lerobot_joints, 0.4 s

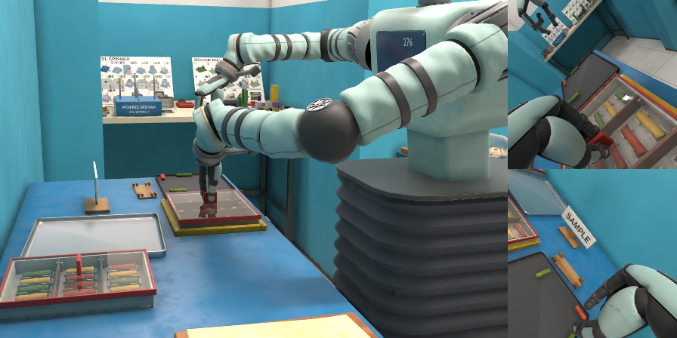R joints -26 85 28 122 93 -61 33, 388 -429 964, 0 1 -100, 99 17 0, 9, tips 13 24 105, 13 54 105, 5 37 62. L joints 70 17 -68 78 94 -57 -6, 442 -137 844, -2 -7 -100, -4 100 -7, 1, tips 13 -32 105, 17 -45 106, 4 -46 105. Torso joints 245. Base. Camera 673 1021 1166, -26 -94 -22, -96 26 2
{"right_j1.pos": -25.6, "right_j2.pos": 85.2, "right_j3.pos": 28.0, "right_j4.pos": 122.4, "right_j5.pos": 93.3, "right_j6.pos": -60.6, "right_j7.pos": 33.1, "right_grip.pos": 11, "right_thumb_x.pos": 12.5, "right_thumb_y.pos": 24.0, "right_thumb_z.pos": 104.8, "right_index_x.pos": 12.8, "right_index_y.pos": 53.8, "right_index_z.pos": 105.4, "right_middle_x.pos": 5.1, "right_middle_y.pos": 36.9, "right_middle_z.pos": 62.4, "left_j1.pos": 69.8, "left_j2.pos": 16.9, "left_j3.pos": -67.6, "left_j4.pos": 78.4, "left_j5.pos": 94.1, "left_j6.pos": -57.3, "left_j7.pos": -6.3, "left_grip.pos": 2, "left_thumb_x.pos": 13.2, "left_thumb_y.pos": -31.9, "left_thumb_z.pos": 104.7, "left_index_x.pos": 17.5, "left_index_y.pos": -45.3, "left_index_z.pos": 106.2, "left_middle_x.pos": 4.0, "left_middle_y.pos": -46.5, "left_middle_z.pos": 105.3, "t1.pos": 245.2, "forward.pos": 0.0, "left.pos": 0.0, "turn_left.pos": 0.0}

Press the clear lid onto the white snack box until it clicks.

{"right_j1.pos": -25.2, "right_j2.pos": 85.4, "right_j3.pos": 27.5, "right_j4.pos": 122.0, "right_j5.pos": 93.4, "right_j6.pos": -60.4, "right_j7.pos": 32.9, "right_grip.pos": 11, "right_thumb_x.pos": 12.7, "right_thumb_y.pos": 24.1, "right_thumb_z.pos": 104.8, "right_index_x.pos": 12.3, "right_index_y.pos": 53.8, "right_index_z.pos": 105.5, "right_middle_x.pos": 5.1, "right_middle_y.pos": 36.8, "right_middle_z.pos": 61.7, "left_j1.pos": 69.0, "left_j2.pos": 16.1, "left_j3.pos": -67.8, "left_j4.pos": 76.7, "left_j5.pos": 93.8, "left_j6.pos": -56.7, "left_j7.pos": -7.9, "left_grip.pos": 0, "left_thumb_x.pos": 15.3, "left_thumb_y.pos": -43.6, "left_thumb_z.pos": 100.7, "left_index_x.pos": 16.8, "left_index_y.pos": -36.2, "left_index_z.pos": 102.9, "left_middle_x.pos": 4.1, "left_middle_y.pos": -42.5, "left_middle_z.pos": 103.4, "t1.pos": 245.0, "forward.pos": 0.0, "left.pos": -0.1, "turn_left.pos": 0.0}
